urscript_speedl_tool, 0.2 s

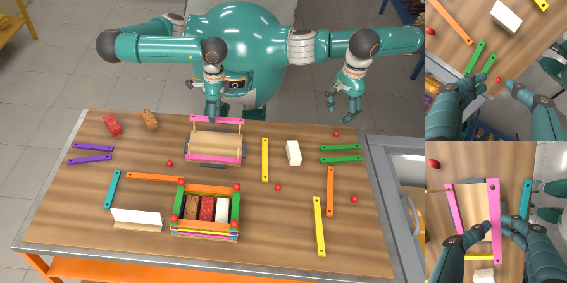R 5 735 769, 0 100 -3, 11 3 99, 14, tips 0 -17 145, 12 14 146, -12 14 147. L 381 689 736, 0 100 -1, -54 1 84, 31, tips 0 25 146, 12 -24 147, -12 -24 147. Base. Camera 839, 0 74 67, 100 0 0

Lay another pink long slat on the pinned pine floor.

speedl(in_tool([0.000, 0.002, 0.066, 0.00, 0.00, 0.00]), a=5) # right
rq_move(255) # right
set_thumb([0.000, 0.000, 0.000]) # right
set_index([0.000, 0.000, 0.000]) # right
set_middle([0.000, 0.000, 0.000]) # right
speedl(in_tool([0.000, 0.000, 0.000, 0.00, 0.00, 0.00]), a=5) # left
rq_move(192) # left
set_thumb([0.000, 0.000, 0.000]) # left
set_index([0.000, 0.000, 0.000]) # left
set_middle([0.000, 0.000, 0.000]) # left
set_base([0.000, 0.000, 0.00])
